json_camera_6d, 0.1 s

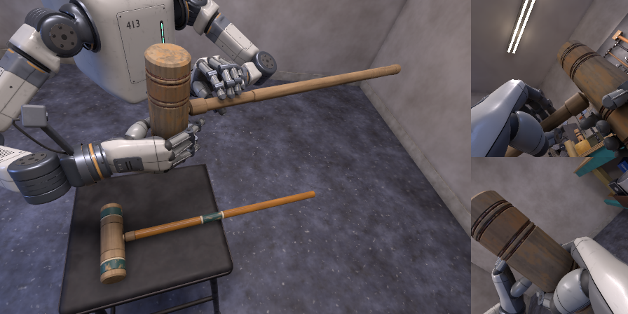R -104 -70 447, 39 -65 65, 91 36 -19, 32, tips 17 27 122, 20 89 127, 4 60 125, -12 72 121, -27 91 109. L -23 -100 444, 46 75 -48, -14 60 79, 21, tips 16 -30 124, 21 -66 125, 4 -65 125, -12 -65 121, -28 -62 109. Camera 1245, 12 -67 -73
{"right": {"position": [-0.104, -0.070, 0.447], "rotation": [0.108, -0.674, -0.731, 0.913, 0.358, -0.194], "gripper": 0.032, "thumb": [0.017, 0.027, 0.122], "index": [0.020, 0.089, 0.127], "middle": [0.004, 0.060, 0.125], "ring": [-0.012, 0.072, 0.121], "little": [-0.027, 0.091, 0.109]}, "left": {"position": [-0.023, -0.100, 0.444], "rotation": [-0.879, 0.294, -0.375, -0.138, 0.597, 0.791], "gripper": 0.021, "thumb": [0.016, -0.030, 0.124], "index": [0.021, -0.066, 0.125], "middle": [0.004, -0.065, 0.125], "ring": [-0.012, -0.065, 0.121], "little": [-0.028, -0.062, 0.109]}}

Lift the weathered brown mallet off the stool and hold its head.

{"right": {"position": [-0.103, -0.070, 0.447], "rotation": [0.111, -0.672, -0.732, 0.912, 0.362, -0.193], "gripper": 0.018, "thumb": [0.016, 0.047, 0.116], "index": [0.021, 0.086, 0.128], "middle": [0.004, 0.050, 0.121], "ring": [-0.012, 0.074, 0.122], "little": [-0.027, 0.088, 0.110]}, "left": {"position": [-0.024, -0.101, 0.443], "rotation": [-0.879, 0.294, -0.374, -0.136, 0.599, 0.789], "gripper": 0.006, "thumb": [0.018, -0.058, 0.113], "index": [0.021, -0.051, 0.120], "middle": [0.004, -0.059, 0.122], "ring": [-0.012, -0.062, 0.120], "little": [-0.028, -0.063, 0.109]}}
